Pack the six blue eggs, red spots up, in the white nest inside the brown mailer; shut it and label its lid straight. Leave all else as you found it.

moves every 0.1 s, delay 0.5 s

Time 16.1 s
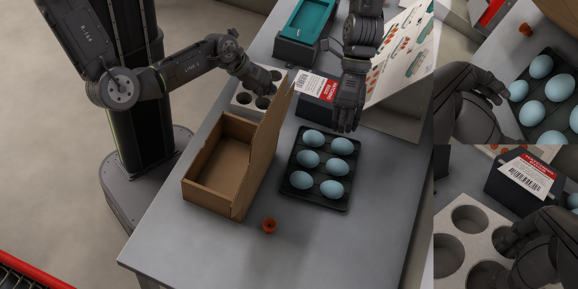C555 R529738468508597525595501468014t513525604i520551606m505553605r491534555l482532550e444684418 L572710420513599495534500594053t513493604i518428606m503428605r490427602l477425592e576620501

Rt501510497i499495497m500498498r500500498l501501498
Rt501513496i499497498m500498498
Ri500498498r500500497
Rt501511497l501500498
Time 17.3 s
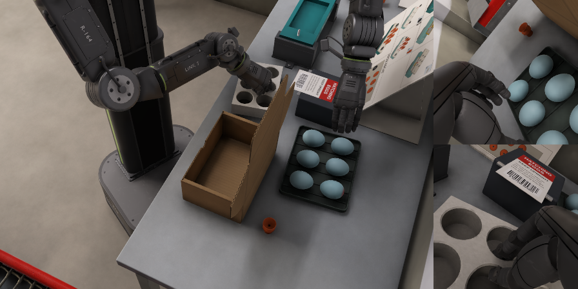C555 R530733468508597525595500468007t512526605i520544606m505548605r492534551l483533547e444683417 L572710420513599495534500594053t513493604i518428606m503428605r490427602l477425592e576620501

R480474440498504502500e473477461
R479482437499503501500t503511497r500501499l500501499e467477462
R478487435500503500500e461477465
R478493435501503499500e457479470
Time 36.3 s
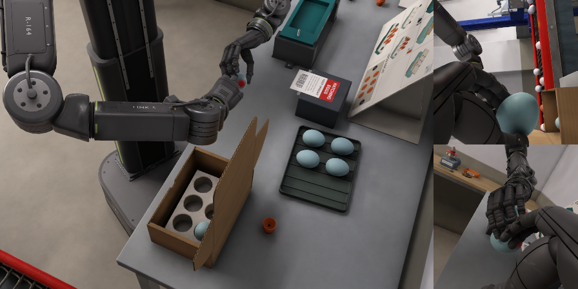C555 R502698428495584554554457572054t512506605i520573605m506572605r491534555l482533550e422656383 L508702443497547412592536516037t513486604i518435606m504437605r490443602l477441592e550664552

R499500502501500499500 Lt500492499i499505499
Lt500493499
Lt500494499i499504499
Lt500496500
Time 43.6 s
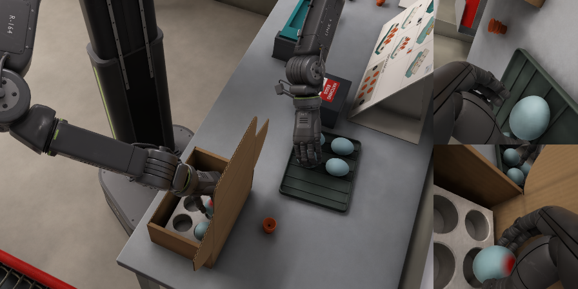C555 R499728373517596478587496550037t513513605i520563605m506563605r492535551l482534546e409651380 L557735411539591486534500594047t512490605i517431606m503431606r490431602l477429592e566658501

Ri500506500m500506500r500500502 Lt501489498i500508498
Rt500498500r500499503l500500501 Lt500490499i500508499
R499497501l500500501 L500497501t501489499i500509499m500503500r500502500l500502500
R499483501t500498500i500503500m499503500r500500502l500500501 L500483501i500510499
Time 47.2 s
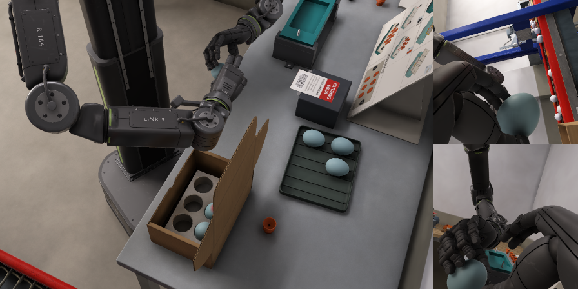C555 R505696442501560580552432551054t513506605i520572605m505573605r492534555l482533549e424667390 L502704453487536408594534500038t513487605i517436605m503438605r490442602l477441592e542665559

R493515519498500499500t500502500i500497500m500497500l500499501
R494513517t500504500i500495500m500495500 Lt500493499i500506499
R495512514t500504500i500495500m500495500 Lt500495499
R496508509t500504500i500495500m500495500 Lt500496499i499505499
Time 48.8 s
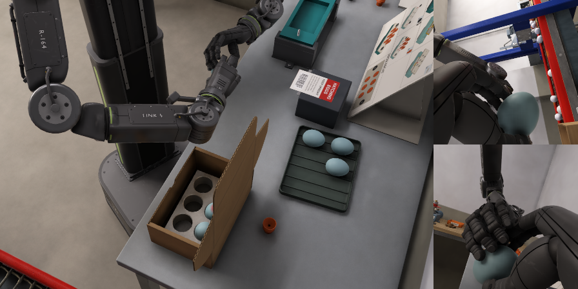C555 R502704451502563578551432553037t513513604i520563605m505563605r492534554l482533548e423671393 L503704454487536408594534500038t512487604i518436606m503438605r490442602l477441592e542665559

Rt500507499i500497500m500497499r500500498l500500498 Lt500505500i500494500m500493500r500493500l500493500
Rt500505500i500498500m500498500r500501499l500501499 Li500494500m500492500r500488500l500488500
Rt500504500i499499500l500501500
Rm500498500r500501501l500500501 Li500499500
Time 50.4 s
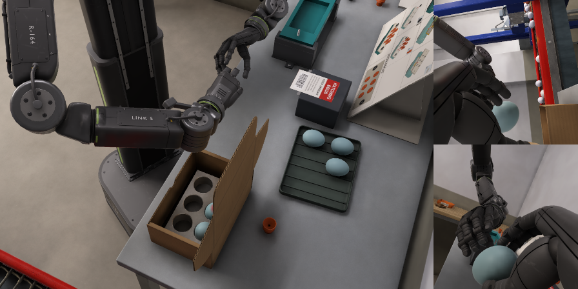C555 R504702432511576564559443557038t513512604i520562605m505563606r492534553l482533548e417662386 L514709451500550413591537521054t513494604i518428606m503428605r490428602l477425592e545662559

R499506456481514501500r500501498l500501499 L537506468515484504500
R499506456481514501500t500506500m500497499r500501499 L539506468515483503500
R499506456481514500500t500505500i500498500r500501501l500500501 L539506469516483503500
R499507457480514500500t500504500r500500502 L538506469516483503500
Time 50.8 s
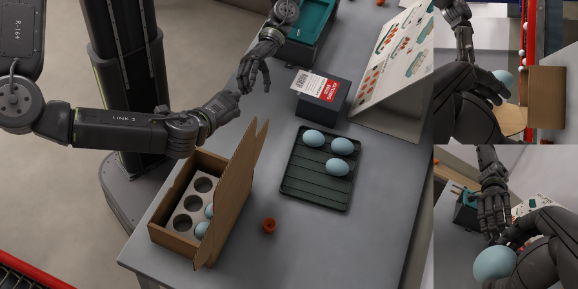C555 R504705416520588542569457558037t513513604i520562605m505563605r491534550l482534546e411654382 L527712440514565425582534545054t513494604i518428606m503428605r490428602l477425592e556659548

R499510460481513501500i500499500m500498500l500499502 L538506469516484503500
R499518467484511501500t500504500r500499502 L538506468516484503500
R499527475489508501500t500503500l501500502 L538506468516484504500
R499534486494505500500r500499502 L538506467516484504500e505466438
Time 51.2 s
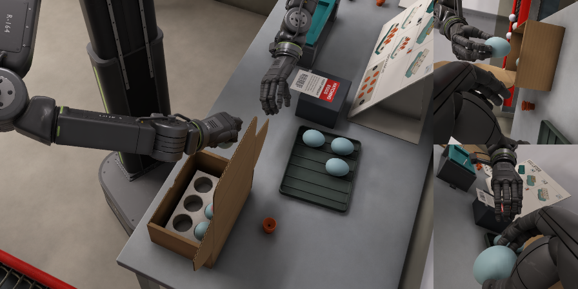C555 R504708399524596517579471554037t513512605i520562605m505563605r492535549l482534545e407648379 L541715429523578442569528567054t513494604i518428606m503428605r490428602l477425592e568650531

R499536494497502500500m500498499 L538506468515484503500e499466434
R499526500t500503500r500500502l500500501 L536507470514485503500e493469434
L532510474513486502500e488477441
L525518481508490501500e486493453
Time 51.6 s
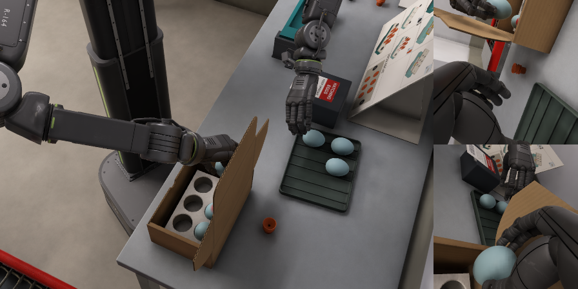C555 R505713386524597495586481547038t513512605i520562606m505563606r492534552l482533547e408644378 L555718419528589464553517583054t513494604i518428606m503428605r490428602l477425592e574641512

R499499502 L518524488504495500500e487510468
Rt501504500 L509520495e492516485
Rr500500499 L503511499e496512495
Le498504497
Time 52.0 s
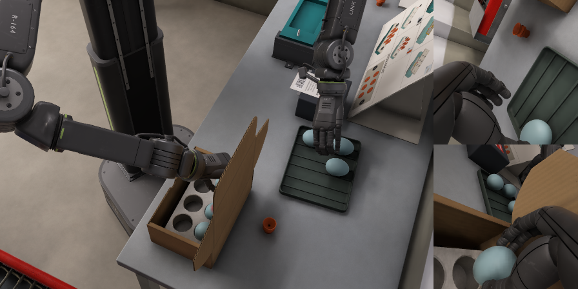C555 R505723384524597493587482546038t513512605i520562606m505563605r492534554l482533548e410649380 L568722409529595485537503593054t513494604i518428606m503428605r490428602l477425592e573630491

hold
hold
Rt499503500m500499500
Rr500500501
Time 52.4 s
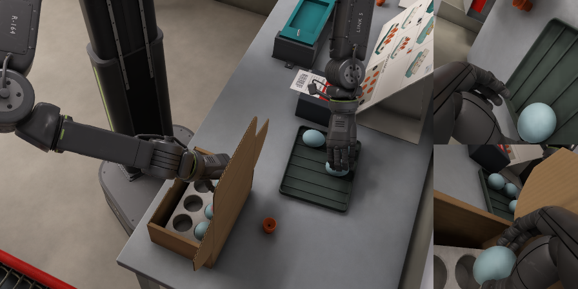C555 R504724384524597493587482546038t513512605i520562606m505563605r492534554l482533548e410649380 L573729405529595490533500595054t513494604i518428606m503428605r490428602l477425592e570633483

hold
hold
R500498502t500502499
Rl500499501
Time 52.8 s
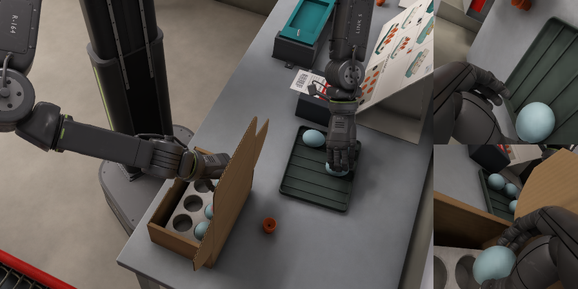C555 R504723384524597493587482546038t513512605i520562606m505563605r492534553l482533548e410649380 L573729405529595490533500595054t513494604i518428606m503428605r490428602l477425592e570633483

Ri500499500
Rt501505500m500498500
Rt501509499i499497499m500496499r500500499l500501499
Rt501510499i499496499r500500498l501500498
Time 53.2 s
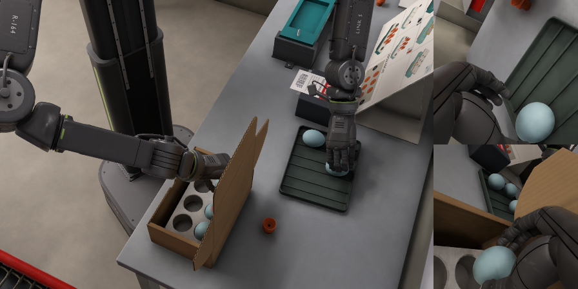C555 R505723384524597493587482546038t513512605i520562606m505563606r492534554l482533548e410649380 L573729405529595490533500595054t513494604i518428606m503428605r490428602l477425592e570633483

R499503501t500507499 L500504501
R498509502t500505499i500497499r500500498l500500498 L502513500
R498514503i500498500r500501498 L503521500t500494500i500504500m500505500r500505500l500504500
R498515503t500505500m500498500r500501499 L503524499i500509500l500509500
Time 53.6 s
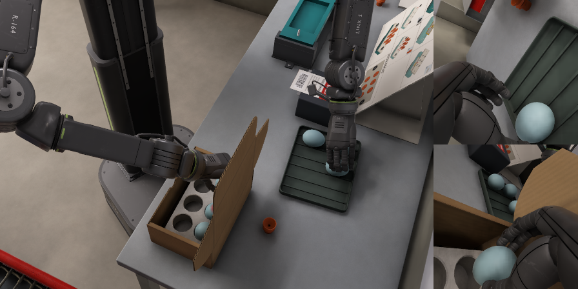C555 R505723384524597493587482546038t513512605i520562606m505563606r492534554l482533549e410649380 L573729405529595490533500595054t513494604i518428606m503428605r490428602l477425592e570633483

R499514502t500503500i500499500m500499500 L502520499t500494500i500504500m500505500r500505500l500503500
R499513502t500501500i500499500m500499500r500499501l501500501 L501511500t500495500i500504500m500505500r500505500l500503499
R499510501t500499500i500501500m500501500 Lt500499500m500501499r500505500l500504500
Rt500498500i500502500m500502500 Lt500495500i500505499m500501500r500506500l500507500
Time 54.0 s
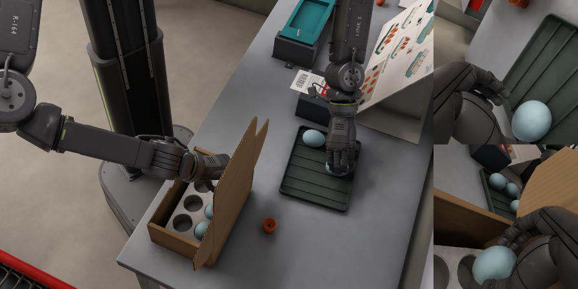C555 R504726385524597493587482546037t513512604i520562605m505563605r492534551l482533547e410651380 L573733405529595490533500595052t513493604i518428606m503429605r490429602l477427592e569636482

Rt500498500i500503500m500503500 Lt500491499i500507499m500501500
Rt500495500i500507500m500507500r500500501l500500501 Lt501488499i500508499m500502500
Rt500498500r500500502
Rl500500501 Lt501488498i499509499m500504499r500502500l500502500
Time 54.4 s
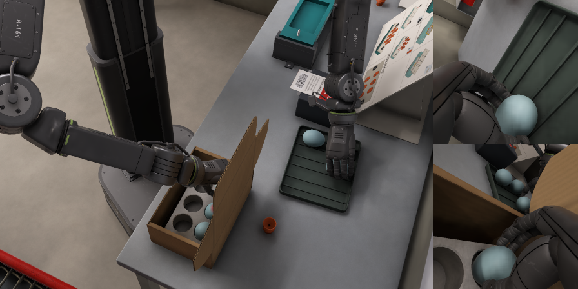C555 R504731385524597493587482546039t513511605i520562605m505563606r492534552l482533547e411654382 L574738405529595490533500595041t513488604i518434606m503435605r490435602l477433592e567641481

R500492502r500500502l500500502 L499491501r500503500
R500479501 L499476501
R499463501t500498500i500503500m500502500 L495462504500499501500
R496451502r500500501 L488455511499497504500
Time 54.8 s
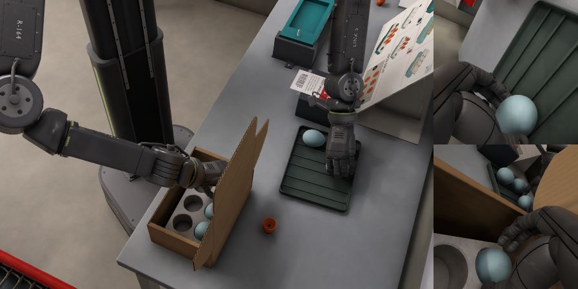C555 R504731385524597493587482546048t513508605i520568606m505569606r492534553l482533548e411655382 L574738405529595490533500595039t512486604i518435606m503435605r490439602l477438592e567641481

R488448504501501497500t500498500 L476461521499494507500t501490499m500503500
R475452507502503492500 L464473531499491510500t501491499
R463459509503504487500 L454483536498489513500i500508499m500502500
R455462510503504484500 L448488538498488515500t501491499i500507499
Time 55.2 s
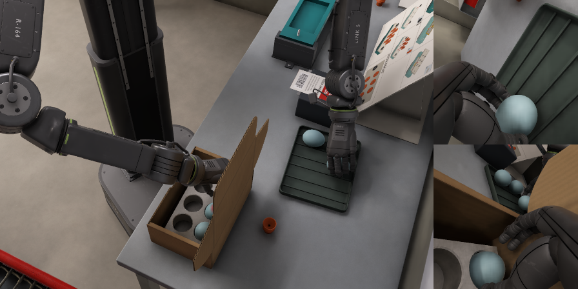C555 R504726385524597492587482546050t513508605i520570606m505571606r492534555l482533550e410650380 L574732405529595490532500595038t512486604i518435606m503435605r490442602l477440592e569635483

R452465511503504484500 L446487535497488516500t501493499i500506499m500501499
R452466511503505484500 L445487531497488517500t501495499i499505499
R456470510503505485500 L443488525496488518500
R464475507502504487500 L442488519496489518500t501493499m500501500
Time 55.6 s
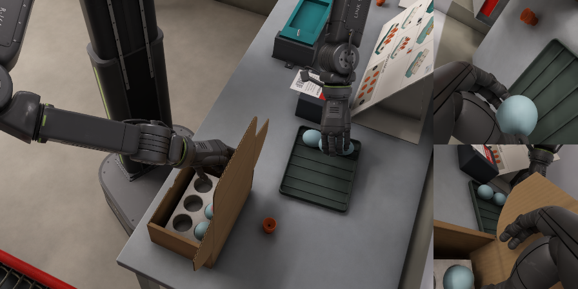C555 R498709386531595493587475543053t513507605i520573606m505572606r492534555l482533550e398641378 L563721414520597491523505597038t512486604i518435606m503436605r490442602l477440592e574630495

R475482505501502491500 L441487511496490519500t501488498i500507499m500502500e495521509
R487490502 L441487503495492520500t501486498i500508499e494521499
L441487493495493520500
R499500500 L442487485495495520500i500509499l500501500
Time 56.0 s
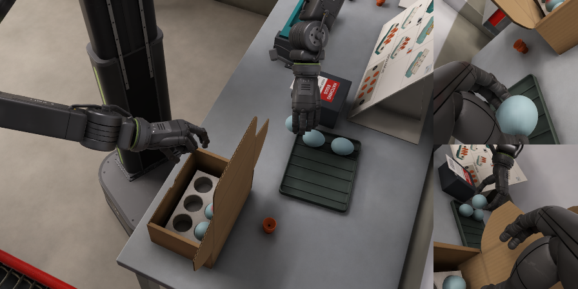C555 R482697390548588494583457537053t513506605i520573605m505572606r492534555l482533550e374640388 L543717424502599488507511599039t513487604i517436605m503436605r490442602l477440592e575637509

L445487476496496520500t501489499
L448487469496498519500t501490499i500509499
L452488462496499518500t500491499i500508499e484521461
L456488457497501517500t500492499i499507499
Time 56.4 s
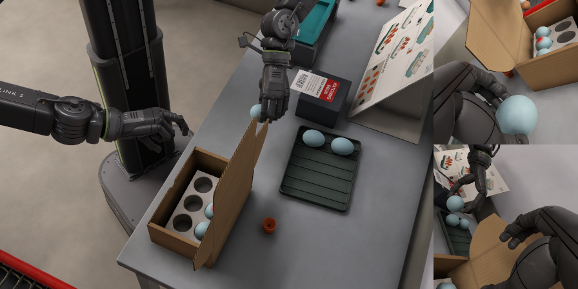C555 R476692391555584494580451535053t513506605i520573605m505572606r492534555l482533550e366640394 L522712426481597482493517598038t513486604i518435606m503436605r490442602l477440592e573645511

L461489453497502516500t500493499i499506499m501501500
L465490450498502515500t501494499
L469491453498502513500
L474492459498502511500t501493499
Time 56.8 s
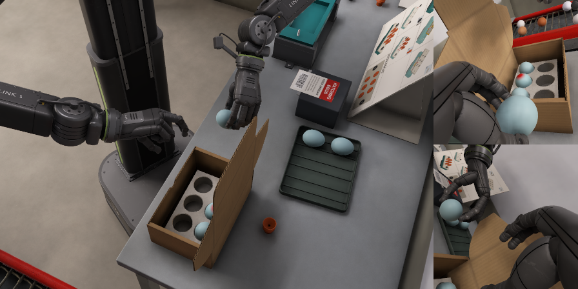C555 R476692391555584494580451535053t513506605i520573605m505572606r492534555l482533550e366640394 L503708415461589477485519597038t513486604i518435606m503436605r490442602l477441592e568654500

L482494471498502507500t501490499i500506499m500502499
L491496485499501504500t501489498i500507499
L498498495t502488499
Li500508499
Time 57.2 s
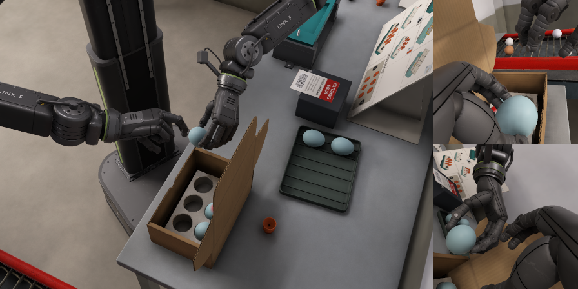C555 R476692390555584494580451535053t513506605i520573605m505572606r492534555l482533550e366640394 L490704398444580476484518597039t512487604i517436606m504436605r490442602l477441592e561658485

hold
Lt501490499
Lt501491499i499507499
Lt501492499m500502500
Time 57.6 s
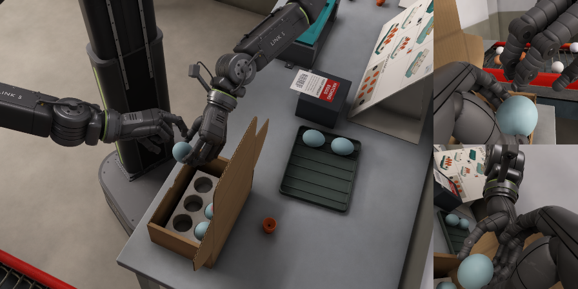C555 R476692390555584494580450535053t513506605i520573605m505572606r492534555l482533550e366640394 L484703390439575476484518597038t512486604i518436606m504436605r490442602l477441592e557659479

R500500502 L501499502t501493499i499506499
R500500503501500500500 Lt501494499i500506499m500501500
L502499502
hold
Lt501490499
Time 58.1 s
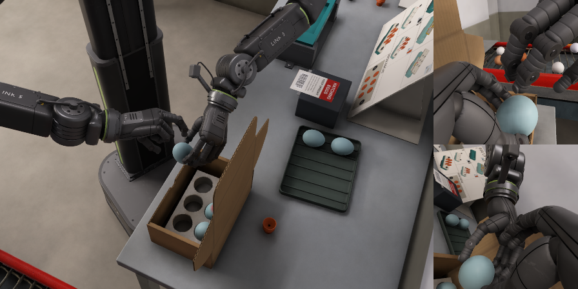C555 R476692390555584494580450535053t513506605i520573605m505572606r492534555l482533550e366640394 L485703390439575476484518597038t513486605i518435606m504436605r490442602l477441592e557659478

Lt501488498i500507499m500502499
R501501501 Lm500502500
R506508500 L500499502i500508499
R512516500501499501500
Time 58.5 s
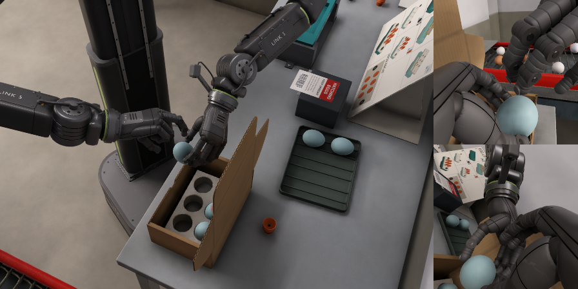C555 R476692391555584495580450534053t513506605i520573605m505572606r492534555l482533550e366640394 L485703390439575476484518597039t513487604i518436605m504436605r490442602l477441592e557659479

R515520499 Lt501490499
R515520500501499502500t500503500i500498500m500497500 Lt501491499i499508499
R512517500t500505500i500496500m500495500 Li499507499
R510514501i500496500m500495500 Lt501492499
R506509501t500505500i500495500m500494500
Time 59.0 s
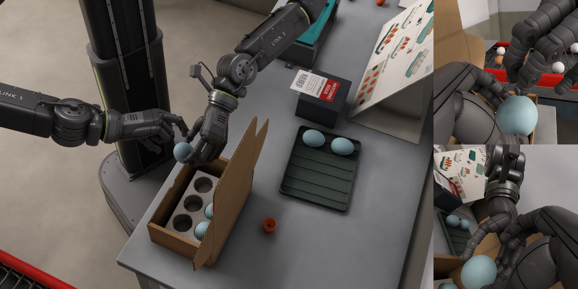C555 R477694391555584495579450535053t513506605i520573605m505572606r492534555l482533550e368642393 L485703390439575476484518597038t513486604i518435606m503435605r490442602l477441592e557659479

Rt500504500i500495500 Lt501493499i500506499
Rt500504500i500495500
Rt500502500i500499500m500498499
Rt500507499i499498499m500496498r500500498l500500499 Lt501492499
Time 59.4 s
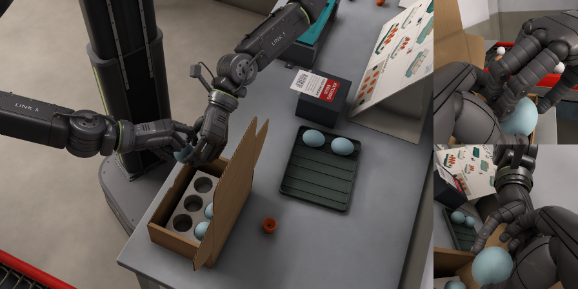C555 R482701390553585497580451535048t513509605i520570605m505569606r492534555l482533550e373647392 L485703390439575476484518597038t513486604i518435606m503436605r490442602l477441592e557659479

Rt500511498i499496499m500494498l500500498 Lt501491499
Rr500500497
Rt500512499i500494500m500492499l501500498 Lt501493500i500505500m500501500
Rr500500498l501500498 Lt500498500i500502500
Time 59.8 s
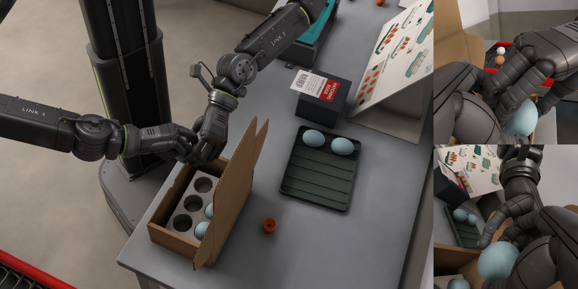C555 R483703390553585497580451535040t513512605i520565606m505565606r492534555l482533550e374648391 L485703390439575476484518597039t513487604i518436605m503436605r490442602l477441592e557659479

Rt501512498r500500498 Lt500501500i500499500m500499500r500499500l500499500
Rm500493498r500500498l500500498 Lt500501500i500499500r500498500l500498500
Rt500510498i499497499m500495498r499500498l500500498 Lt500502500i500498500m500498500r500497500l500497500
Rt500508499m500495499r499500498 Lt500502500i500497500m500497500r500497500l500497500
Ri499498499m500496499l500501498 Lt500505500i500494500m500494500r500493500l500493500
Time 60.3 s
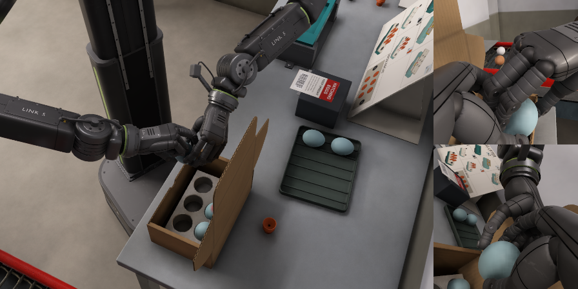C555 R483703390553585497580451535038t513513605i520564605m505564605r492534552l483533547e374648391 L485703390439575476484518597039t513487605i518435606m503436606r490442602l477441592e557659479

Rt500511499i500496500m500494499r500501499 Lt500505500m500494500r500489500l500488500
Rt500512498r500501499 Lr500489500
Rt500513498i500495499r500501499l500501499
R499497501t500512498m500493498r500501499 L502500503
R494490498500500501500t500511498 L512502510500500498500l500499499e509493507
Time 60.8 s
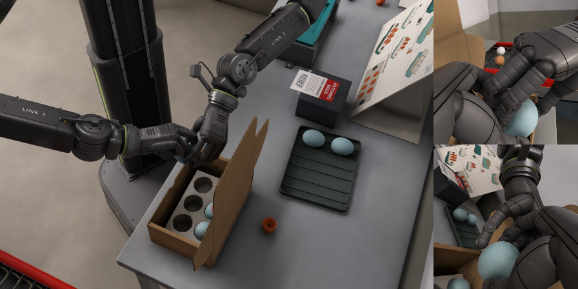C555 R483703390553585497580451535038t513513604i520564605m505564605r492533550l482533545e374648391 L485703390439575476484518597044t512489605i518432606m503433606r490439602l477438592e557659479

R489484494500499503500 L522504521500501496500e516488516
R491488487501498509500 L527502537500502491500l500498499
R496498481501496515500t501513498i499496500r500501499 L527500551501504486500t500499500
R502509474500496520500 L528500558501505482500l499497499
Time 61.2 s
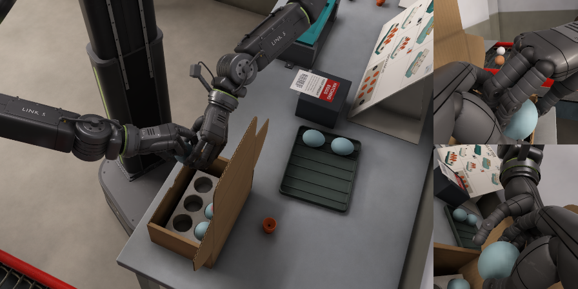C555 R483703390553585497580451535038t513514604i520564605m505564606r492534548l482535543e374648391 L485703390439575476484518597053t512494605i518428606m503428606r490428602l477426592e557659479

R504514469500495522500 L531502558502506479500
R505517466500495522500 L536505552502507478500
R505518466500495522500 L540507545503507478500e518468530
R505519469499495522500 L544509537503508478500e515467525
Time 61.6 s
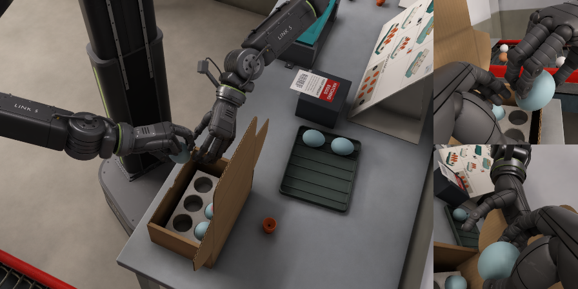C555 R480699387548588498582456536038t513513604i520564605m505564605r492535548l482535543e374642389 L492704398444579477486519597054t512494605i518428606m503428606r490427602l477427592e564655487

R505520472499495521500 L547511530503508478500e512469521
R504526478499497516500 L550513523503509478500
R503532485500498510500 L552515518503509478500
R501536492 L554516512503509478500
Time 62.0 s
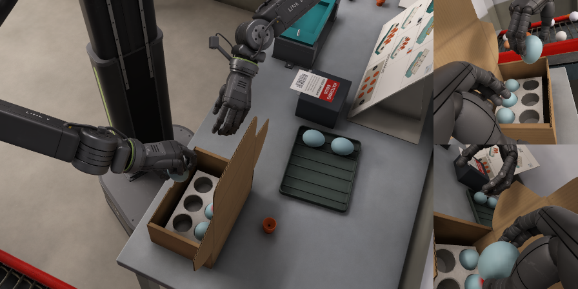C555 R480705376525597501588477541038t513513604i520564605m505564605r492536547l482535543e386640382 L504705417463591481498519598053t512493605i518428606m503428606r490427602l477427592e571646501

R499535497 L555518507502509478500
R499524500499500500500 L557519502502509479500
R499512501 L557520499502509479500e501489493
L555521497502508480500e500493488
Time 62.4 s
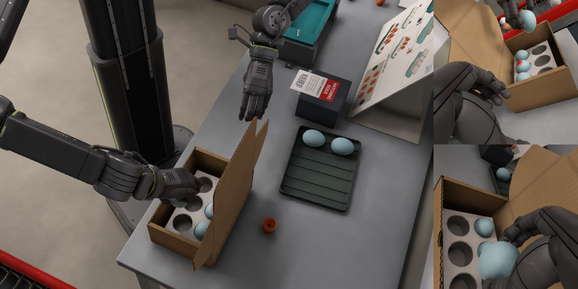C555 R481713366502600502589498546038t513513604i520564605m505564605r492536547l482535543e399642379 L521709427487598487512515598053t512493605i518428606m503428606r490427602l477427592e575637508

L549523496501507482500e499499486
L537527495501505488500e498508488
L524529496e496517488
L512522498e497514493
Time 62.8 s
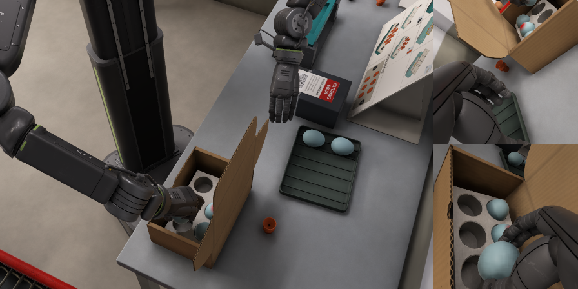C555 R482724365500600502589500546038t513513604i520564605m505564605r492536547l482535543e403647380 L542716430511599489525508596053t512493605i518428606m503428606r490427602l477427592e576632510

Le498509496
hold
hold
hold
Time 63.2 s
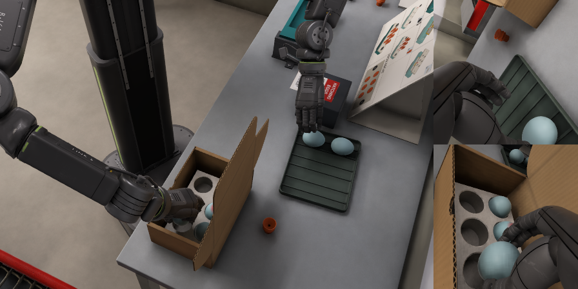C555 R482725365500600501589500546038t513513604i520564605m505564605r492536547l482535543e403647380 L558725428528595489534500594053t512493605i518428606m503428606r490427602l477427592e575633506

hold
hold
L499500500
R499498501
